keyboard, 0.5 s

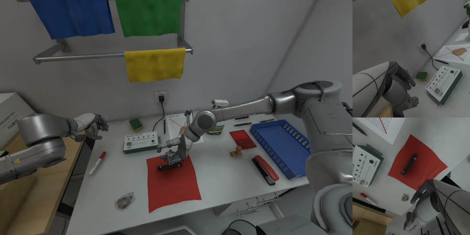R -68 466 278, -95 19 -24, 23 96 -16, 12, tips 16 31 123, 18 71 124, 7 47 80, -11 43 71. L -335 449 377, 3 98 17, -14 18 -97, 26, tips 15 -29 134, 25 -72 135, 7 -72 135, -11 -72 131. Base. Head -11 43. Camera 1411, 0 68 73, 100 0 0

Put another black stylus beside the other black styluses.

R> a10 r48 w143 k53 e54 j13 x1
